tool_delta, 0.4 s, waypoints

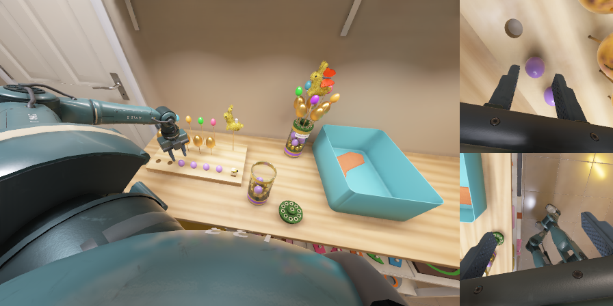R 530 118 -5, 0 100 -1, 15 -1 -99, 110. L -234 514 479, 0 100 0, 80 0 60, 43. Base. Head 37 46. Camera 602, 0 72 70, 100 0 0

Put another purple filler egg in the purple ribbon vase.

R500499500 L500500515500500501500 B500500500
